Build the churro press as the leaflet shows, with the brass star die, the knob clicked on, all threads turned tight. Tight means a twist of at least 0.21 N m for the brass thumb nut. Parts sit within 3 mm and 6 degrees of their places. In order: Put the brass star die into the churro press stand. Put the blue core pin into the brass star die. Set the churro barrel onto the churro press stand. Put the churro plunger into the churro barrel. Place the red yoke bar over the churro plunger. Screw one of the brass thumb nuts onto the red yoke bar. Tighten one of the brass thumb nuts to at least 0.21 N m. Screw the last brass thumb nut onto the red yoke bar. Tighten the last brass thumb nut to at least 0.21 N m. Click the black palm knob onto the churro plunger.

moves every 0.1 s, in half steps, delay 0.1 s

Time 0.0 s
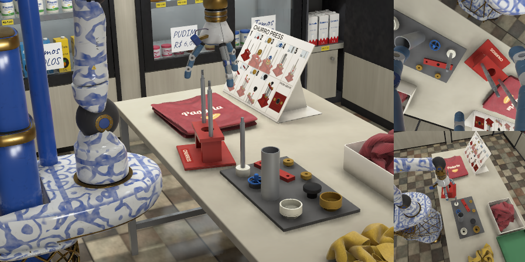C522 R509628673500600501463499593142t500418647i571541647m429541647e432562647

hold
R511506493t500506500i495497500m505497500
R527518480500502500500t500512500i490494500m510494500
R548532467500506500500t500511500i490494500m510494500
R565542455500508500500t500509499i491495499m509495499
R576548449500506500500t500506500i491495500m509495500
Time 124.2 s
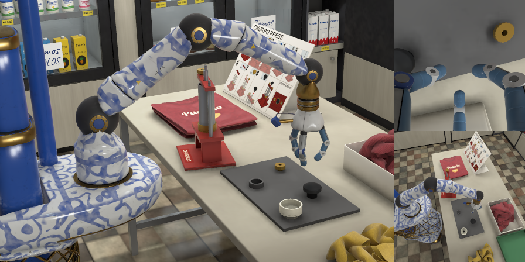C522 R571688668501600501542499591043t500471646i526515646m475515647e496596659

hold
hold
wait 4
R500502500
hold
R500500500
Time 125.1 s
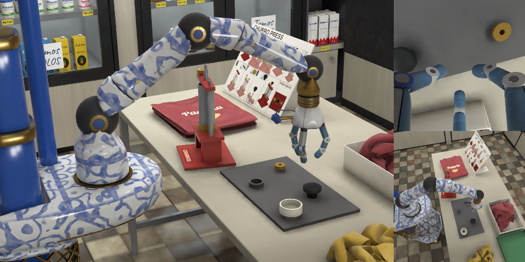C522 R571687668500600501541499591043t500471646i526515646m475515647e496596659

hold
R499498502
R488498511
R475500524
R461500541
R452498551
R448498550
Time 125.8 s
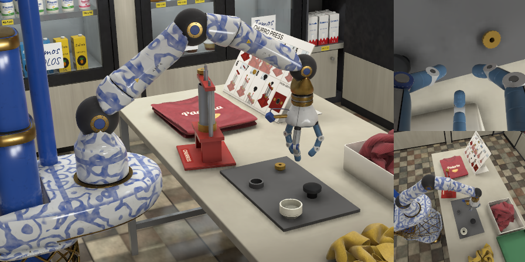C522 R564687675500600501542499591043t500471646i526515646m475515647e491590663

R450500547499500502500
R463500539
R476498526
R487498513
R496500505
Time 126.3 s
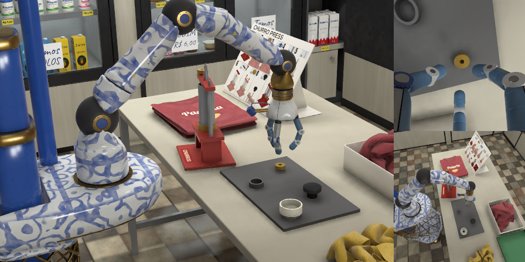C522 R554687685500600500542499591043t500471646i526515646m475515647e485586667

hold
hold
R500522500
R500544500
R501554498
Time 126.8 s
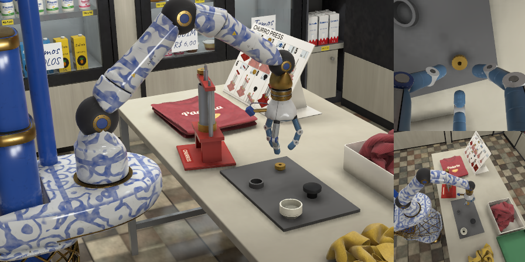C522 R554691685500600501542500591043t500471646i526515646m475515647e487588667

R501552498
R500544500
R497532500
R498516499
R500504500
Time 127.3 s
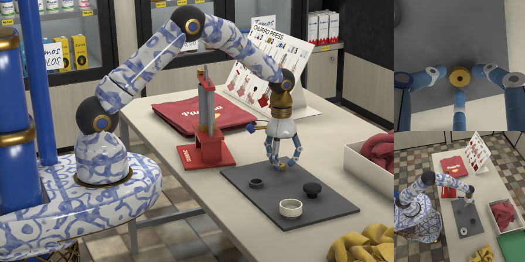C522 R554702685500600500542500591043t500471646i526515646m475515647e491593668

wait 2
Rt500502500i498499500m502498500
Rt500504500i496498500m504497500
Rm504497500
Rt500504500i496498500m504498500
Rt500504500i496498500m505498500
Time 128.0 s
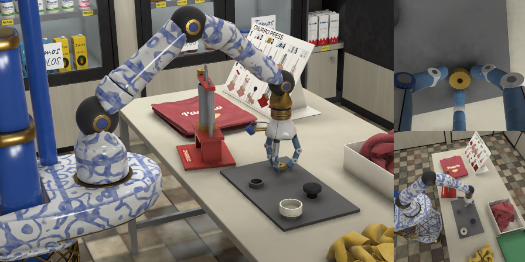C522 R555702685500600501542500591035t500474646i522513646m478512647e491593668

Rt500504500i496498500m504498500
Rt500504500i496498500m504497500
Rt500504501i500500499m500500499
Rt500504498i493496497m507496497
Rt500509496i487492494m514492493
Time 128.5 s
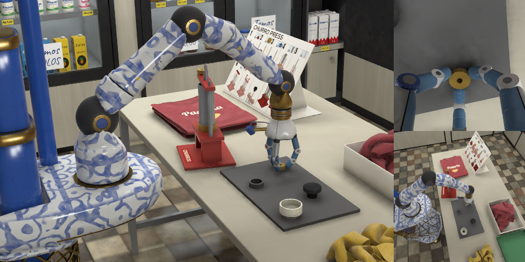C522 R555702685500600501542500591029t500478647i520512647m480511647e491593668

Rt500513493i481489490m519489490
hold
Ri483490491
hold
hold
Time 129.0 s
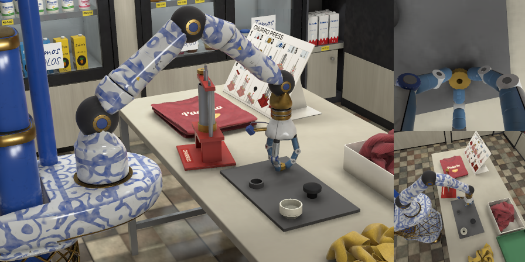C522 R555702685500600501542500591025t500479646i518511646m482510646e491593668

R500478500500486500500
R499456502500472500500
R496444502500466500500
R496442502500464500500
R493440502500462500500
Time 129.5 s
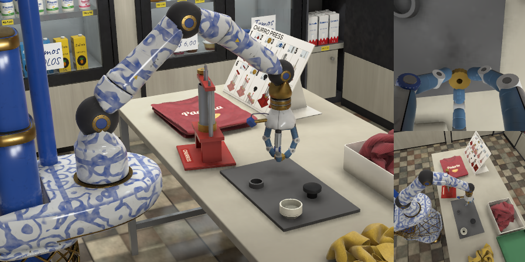C522 R554691685500600501519499598025t500479646i518511646m482510646e487588665

R489442504500462500500
R486444504500462500500
R486446504500462500500m518491490
R482446509500462500500e473478495
R480448509500462500500
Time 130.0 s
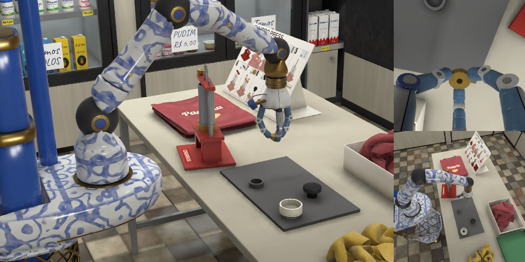C522 R550676687501600501482499598025t500479646i518511646m482510646e480581662

R477450509500462500500
R475452508499464502500
R473452511499462502500
R470452511502462501500
R467454512502462501500
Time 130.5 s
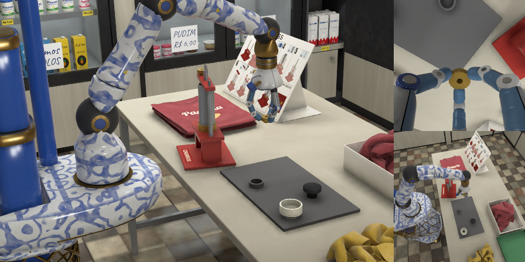C522 R543663690501600501449499586025t500479646i518511646m482510646e472575659

R466456513500462500500
R462458515499462502500m518492491
R459460515499462502500
R458462517500462500500
R455462517500464500500
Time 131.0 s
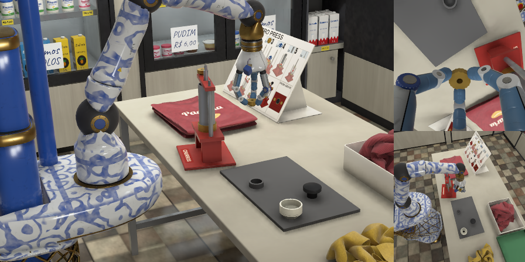C522 R532652694501600501421500562025t500479646i519510646m482510646e462570657

R452462517500462500500
R453462516500462500500
R452462517500462503500
R453462519500462503500
R453462519499462502500
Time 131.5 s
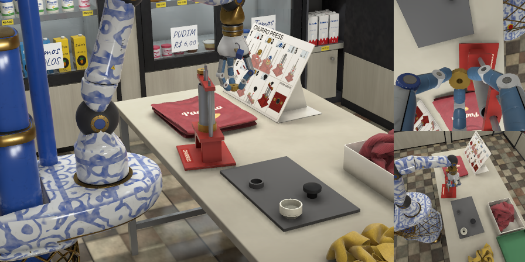C522 R519642699500600501404500530025t500479646i519510646m482511646e452566655

R452464517500462500500
R452464517500462500500
R453464516500464500500
R460468517499468502500
R467474512500474503500
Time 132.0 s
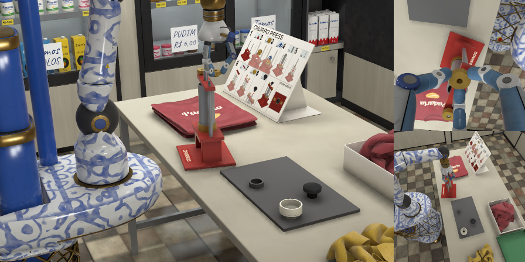C522 R506632703501600500400501496025t500479646i519510646m482511646e442564654

R481484507502484501500
hold
hold
hold
R501512498
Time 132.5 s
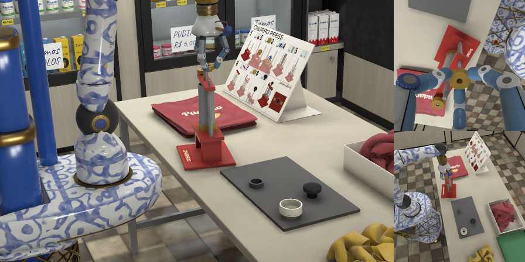C522 R504630704500600501401500488025t500479646i519510646m482511646e441563653

R501524498
R501526498
R500522500
R500520500
R500518500
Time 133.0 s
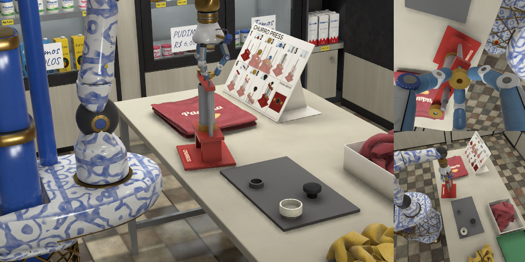C522 R504637704500600501401500489025t500479646i519510646m482511646e441564654

R500510500
R500502500
hold
hold
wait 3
Re495500509
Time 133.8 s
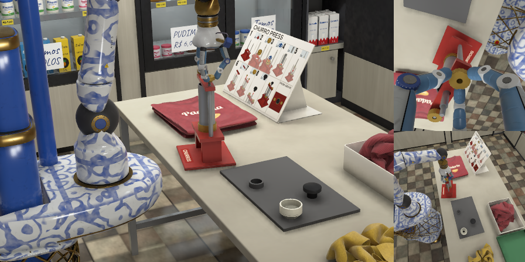C522 R504638704500600501401500489025t500479646i519510646m482511646e442564654

Rt500513494i483491492m517491492
R500500500498500499500
R501500498e496500507
Re494500511
hold
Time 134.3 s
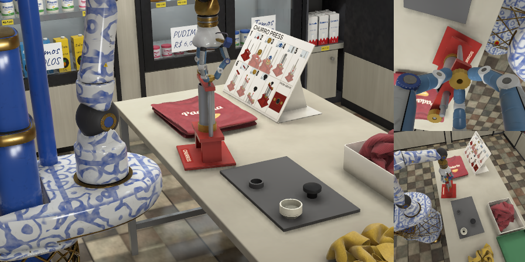C522 R504638704500600501401500489025t500480646i518511646m482511647e440564656

hold
Re494500508
R500498500
R500498500498500499500
Re492502509
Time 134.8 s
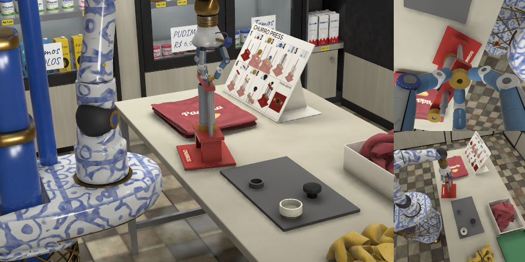C522 R504638704500600501401500489025t500480646i518511646m482511647e439564657

R500506500
R498512499500504500500t500512494m519491490
R500510497500542500500
R500504500500584500500
R500500500500606500500
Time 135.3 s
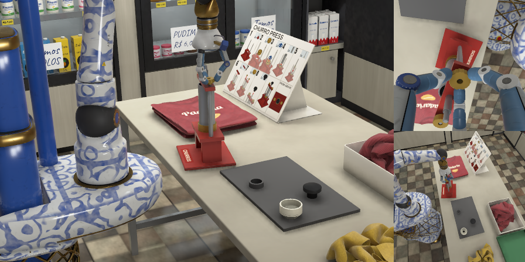C522 R504640704500600501402500520025t500480645i518511646m482511646e438564659

R501498498501612498500
R501498498501610498500
R500498500500610500500
R500498500500612500500
R500498500501610498500
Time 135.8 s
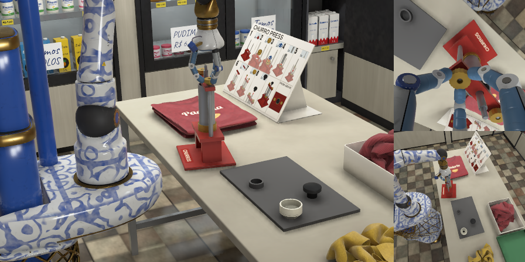C522 R504640704500600500469500595025t500480646i519511646m483511646e438564659

R500498500503610500500e495500506
R500498500503610500500
R500498500500612500500m517490491
R501498498500610500500
R500498500501610498500
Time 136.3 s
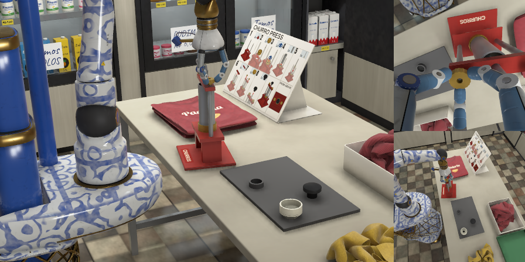C522 R504641704500600500567500575025t500479646i519510646m483511646e437564660

R500498500501610498500
R500498500503610500500
R500498500503612500500
R501496498500612500500
R502496501500610500500e495500512
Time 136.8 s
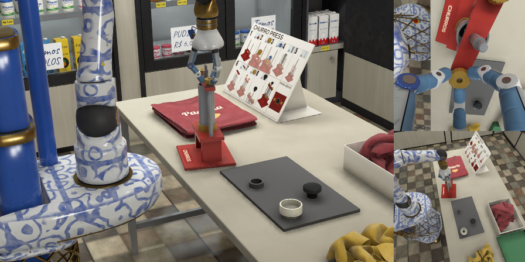C522 R504641704500600501598500479025t500479646i519510646m483510646e437564660

R502498501501610498500
R501498498501610498500
R501496498503610500500
R501496498503612500500e494502508
R501496498501610498500
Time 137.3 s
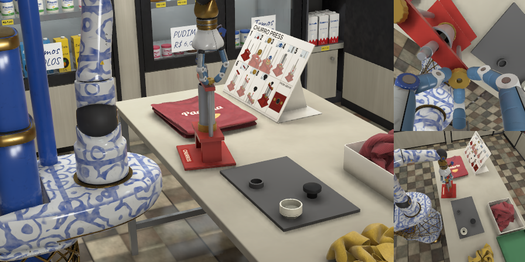C522 R504641704500600501531501405025t500479646i518510646m482510646e436564662

R500496500500610500500
R501496498500612500500e489504520
R501496498501612498500
R501496498501610498500e475508539
R503496497500604500500e458522585
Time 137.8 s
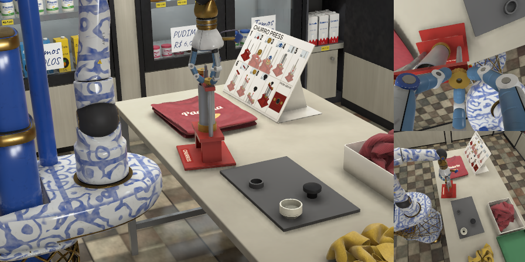C522 R504641704500600501434501425025t500479646i518510646m482510647e432565668

R501496498500568500500e463524576
R501496498501526498500
hold
hold
R503494497t500510496i486493493m515493493
R503492497t500504499i495497498m506497498e495506512
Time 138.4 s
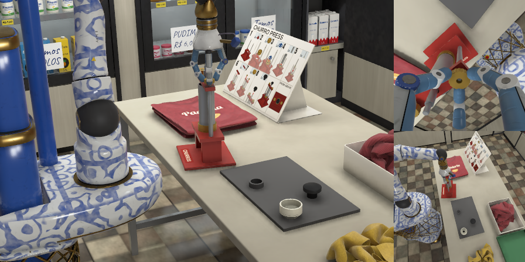C522 R504641704500600501414501449026t500479646i518511647m482510647e427568678

R501484496t500499500i501500500m499500500e493508518
R500476497500492500500t500499500i501500500e493506515
R500484497499452502500t500498500i502501500m500500499e499500502
R500496500497410500500t500495500i505503500m496503500e513488472
R500500500497392500500m496503500
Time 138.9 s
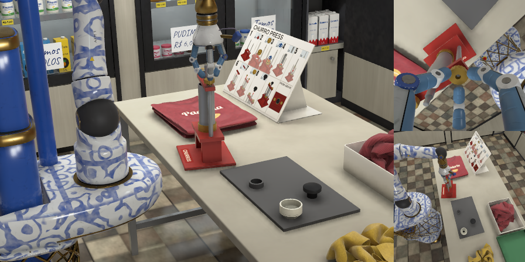C522 R504637704500600501429501430028t500477646i519511647m480511647e427568678

R500500500500390500500t500497500e532476430
R502500501500390500500i502501500
R500498500500390500500t500499501
R499498502500390500500
R500500500499390502500
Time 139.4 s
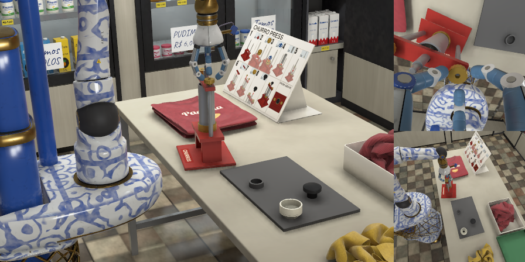C522 R504637704500600501525501403037t500473646i523514647m477513647e434564663

R500500500497390500500
R500500500498390499500
R500500497500390500500
R500500500499390502500
R502500501499390502500
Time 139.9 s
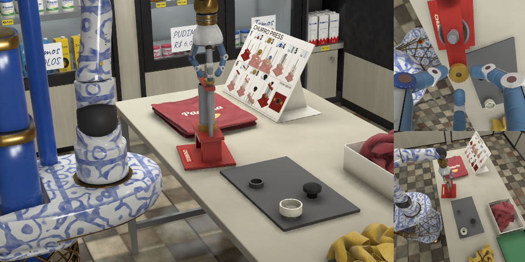C522 R504637704500600501596500473038t500473647i523514647m477513647e436564660

R500500500499388502500
R500500500500390500500
R500500500500390500500e499500502
R500498500497390500500
R499498502497390500500
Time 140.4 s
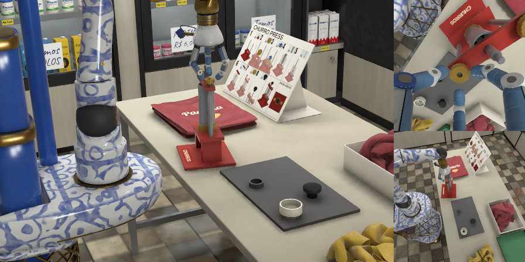C522 R504637704500600501571499570038t500473647i523514647m477513647e437564660

R500500500500390500500
R501500498500390500500
R500500500498390499500
R500500500497390500500
R500500500497390500500
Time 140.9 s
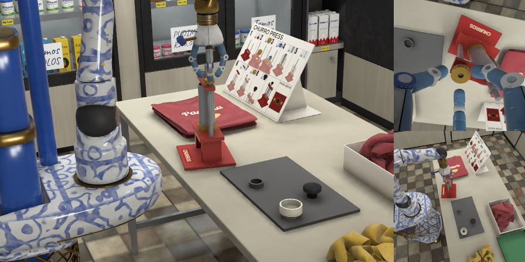C522 R504637704500600501475499597038t500473647i523514647m477514647e438564659

R500500500500390500500
R500500500500390500500
R500500500500390500500
R500500500497390500500
R500498500498396499500
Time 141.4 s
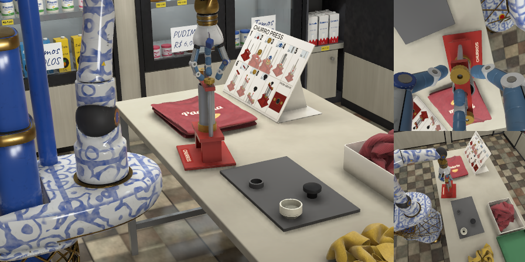C522 R504637704500600501404500528038t500473647i523514647m477514647e438564658

R500500500500436500500
hold
hold
R500498500
R500500500t500503500i498499500m503498500
R500510500t500506500i496498500m505497500
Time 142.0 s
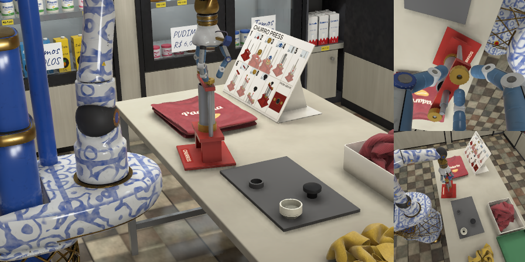C522 R504637704500600501401500489038t500473647i523514647m477513647e438563658

R499518502
R499514502t500506500i496497500m505497500
R500508500t500506500i496497500m501500500
R500506500t500501499i498499500
R498506499500506500500t500506497i493496497m508495496
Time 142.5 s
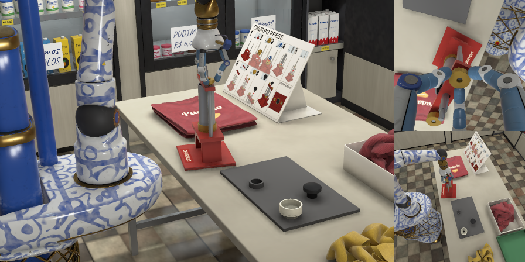C522 R504640704500600501401500489028t500479648i519511647m480512647e438564659

R498504499500546500500t500511494i487493493m516490492
R500500500500588500500t500515493i482490490m520488489
R500500500500606500500i483491491
R500500500501610498500
R500500500503610500500m518488490
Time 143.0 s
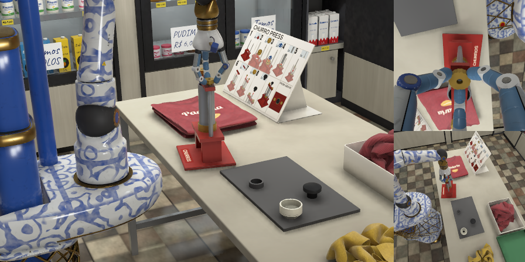C522 R504641704500600501414500552025t500480646i518510646m482511646e438564659

R500500500502612501500
R500500500502612501500
R500500500500610500500
R500498500500610500500
R500498500501612498500
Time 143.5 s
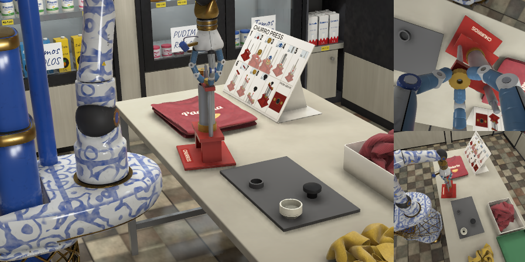C522 R504641704500600500502500600025t500480646i519510646m482511646e438564659

R500500500503612500500i482493491m517488490
R500500500503610500500
R500498500500610500500e495500506
R500500500500606500500
R500502503501582498500
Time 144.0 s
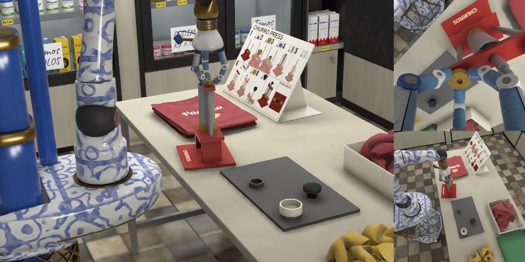C522 R504641704500600500587500549025t500480646i518511646m482510646e438564660

R500504503503560500500
R500506503503568500500
R500504503500590500500
R500504500500602500500
R500504500501606498500
